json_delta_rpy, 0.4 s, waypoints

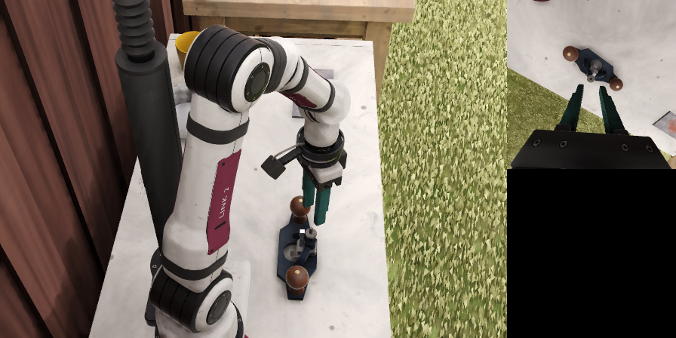R 153 253 135, 0 0 -100, -48 88 0, 30. Camera 121 -392 982, -7 65 -76, 100 8 -2

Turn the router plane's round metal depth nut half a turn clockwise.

{"arm": {"position": {"x": 0.7, "y": -2.0, "z": -63.4}, "rotation": {"roll": 0.1, "pitch": 0.1, "yaw": 1.8}}}
